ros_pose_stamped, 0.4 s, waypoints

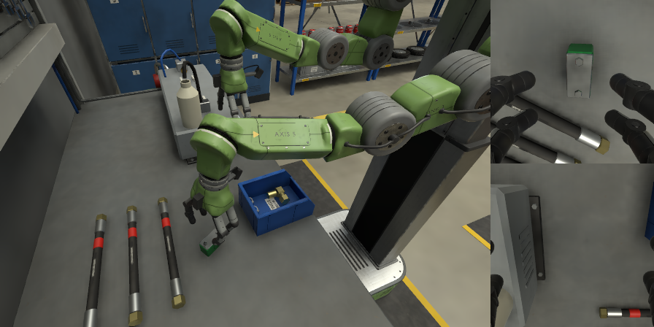R 548 -187 204, 0 0 -100, -4 100 0, 126, tips 18 -74 147, 18 74 147, -18 74 147, -18 -74 147. L 705 85 89, 16 -3 -99, -49 87 -10, 62, tips 18 39 146, 18 -39 147, -18 -39 146, -18 39 147. Camera 740 435 592, -26 -70 -67, -94 35 -1
right_pose: {position: {x: 0.5483, y: -0.1869, z: 0.2041}, orientation: {x: -0.020, y: 1.000, z: -0.001, w: 0.001}}
right_gripper: {position: 0.1261}
right_thumb: {thumb_x: 0.0184, thumb_y: -0.0739, thumb_z: 0.1467}
right_index: {index_x: 0.0184, index_y: 0.0738, index_z: 0.1467}
right_middle: {middle_x: -0.0184, middle_y: 0.0739, middle_z: 0.1466}
right_ring: {ring_x: -0.0184, ring_y: -0.0737, ring_z: 0.1467}
left_pose: {position: {x: 0.7050, y: 0.0847, z: 0.0893}, orientation: {x: -0.255, y: 0.964, z: -0.035, w: 0.072}}
left_gripper: {position: 0.0618}
left_thumb: {thumb_x: 0.0184, thumb_y: 0.0388, thumb_z: 0.1463}
left_index: {index_x: 0.0184, index_y: -0.0390, index_z: 0.1467}
left_middle: {middle_x: -0.0184, middle_y: -0.0390, middle_z: 0.1462}
left_ring: {ring_x: -0.0184, ring_y: 0.0388, ring_z: 0.1466}

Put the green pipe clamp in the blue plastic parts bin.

right_pose: {position: {x: 0.5488, y: -0.1869, z: 0.2035}, orientation: {x: -0.020, y: 1.000, z: -0.001, w: 0.001}}
right_thumb: {thumb_x: 0.0184, thumb_y: -0.0738, thumb_z: 0.1467}
right_index: {index_x: 0.0184, index_y: 0.0736, index_z: 0.1467}
right_middle: {middle_x: -0.0184, middle_y: 0.0736, middle_z: 0.1467}
right_ring: {ring_x: -0.0184, ring_y: -0.0736, ring_z: 0.1467}
left_pose: {position: {x: 0.7081, y: 0.0863, z: 0.0588}, orientation: {x: -0.259, y: 0.964, z: -0.029, w: 0.059}}
left_gripper: {position: 0.0520}
left_thumb: {thumb_x: 0.0184, thumb_y: 0.0338, thumb_z: 0.1463}
left_index: {index_x: 0.0184, index_y: -0.0340, index_z: 0.1467}
left_middle: {middle_x: -0.0184, middle_y: -0.0340, middle_z: 0.1462}
left_ring: {ring_x: -0.0184, ring_y: 0.0338, ring_z: 0.1466}
